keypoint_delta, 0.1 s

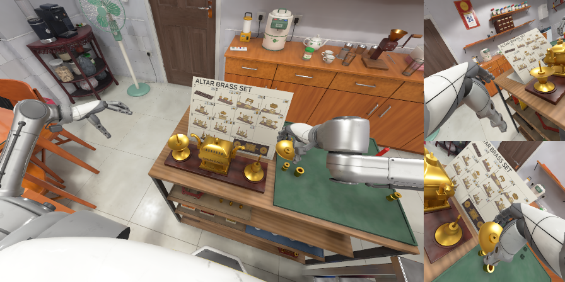R 270 480 351, 5 100 2, -17 -1 98, 80, tips 11 3 134, 25 98 136, 6 100 135, -11 96 131. L -374 473 474, 44 89 12, -55 37 -75, 104, tips 9 10 133, 25 -112 135, 6 -113 135, -11 -113 131. Base. Camera 650, 0 78 63, 100 0 0

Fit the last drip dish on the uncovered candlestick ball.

R447486493500499514501501484t497516500i499493500m500493500r500497500 L500500500
